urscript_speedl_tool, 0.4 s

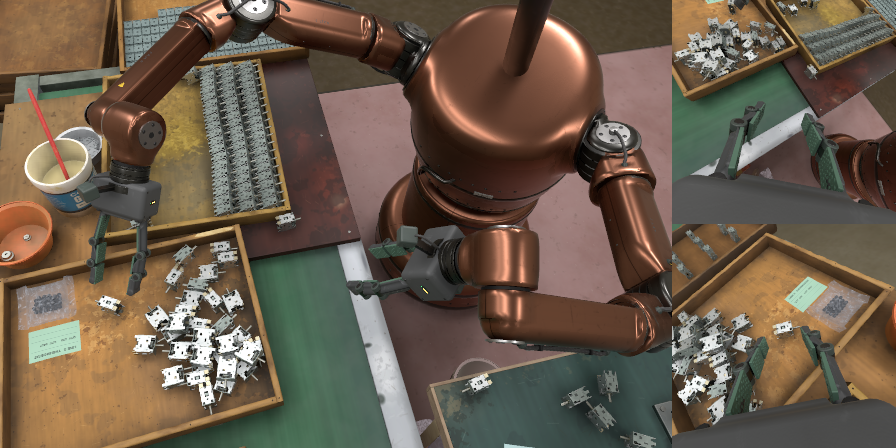R -350 882 426, -20 73 -65, -96 0 30, 60. L 92 794 407, -55 77 32, 50 0 87, 66. Camera 944, 4 85 53, 100 -4 0

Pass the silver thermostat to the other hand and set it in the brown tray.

speedl(in_tool([0.052, -0.001, -0.172, 0.00, 0.00, 0.00]), a=5) # right
rq_move(115) # right
speedl(in_tool([0.000, 0.000, 0.000, 0.00, 0.00, 0.00]), a=5) # left
rq_move(133) # left
